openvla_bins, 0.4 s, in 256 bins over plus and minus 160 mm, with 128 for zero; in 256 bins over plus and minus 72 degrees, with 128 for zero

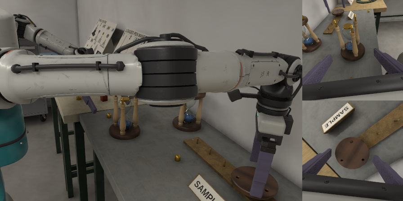R 254 175 627, -5 93 38, 34 -34 88, 128. L -144 15 937, 52 74 -42, -78 21 -59, 128. Base. Camera 453, 4 -92 -38

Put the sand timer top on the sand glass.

127 145 134 128 128 127 199 128 128 128 128 128 128 255 128 128 128
